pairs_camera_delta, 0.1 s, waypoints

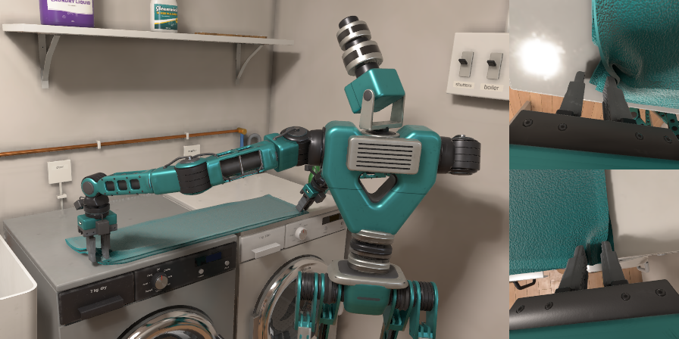R 187 146 1820, -41 68 61, 74 -14 65, 23. L -445 245 1333, -5 97 25, 76 -12 63, 29. Camera 627, 4 -97 -26

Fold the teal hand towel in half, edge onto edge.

R: position x=+0 y=-3 z=-1 rotation rx=+0.4 ry=-0.3 rz=+0.7 grip=+19 | L: position x=+1 y=-5 z=+0 rotation rx=+0.0 ry=+0.0 rz=+0.1 grip=+14
